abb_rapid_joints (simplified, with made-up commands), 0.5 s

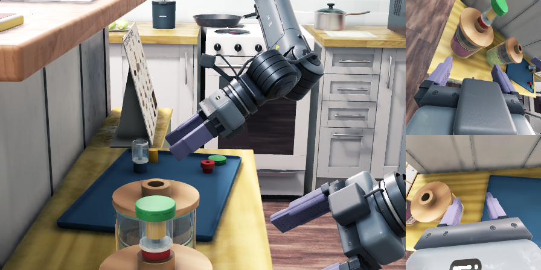R joints 43 35 -123 109 66 -56 -132, 393 -101 190, 79 16 -59, 19 -98 0, 56. L joints -60 40 -11 121 15 -4 52, 235 281 183, 79 -22 -57, 5 -91 41, 94. Torso joints 651. Base. Camera 320 908 516, 3 -96 -29, -100 -3 1
T_ROB_R: MoveAbsJ [43.4,34.9,-122.9,108.6,65.8,-55.6,-132.2], v10, fine, tool0;
T_ROB_R: g_MoveTo 56.4;
T_ROB_L: MoveAbsJ [-59.6,40.2,-11.4,120.7,15.2,-3.6,51.6], v10, fine, tool0;
T_ROB_L: g_MoveTo 94.0;
Set_torso [651.4];
Set_base [0.0,0.0,0.0];

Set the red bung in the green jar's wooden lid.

T_ROB_R: MoveAbsJ [35.2,46.6,-119.2,106.8,68.2,-49.5,-126.6], v300, fine, tool0;
T_ROB_L: MoveAbsJ [-59.4,40.1,-11.5,120.5,15.2,-3.5,51.6], v10, fine, tool0;
Set_torso [652.5];
Set_base [0.0,-0.2,0.0];
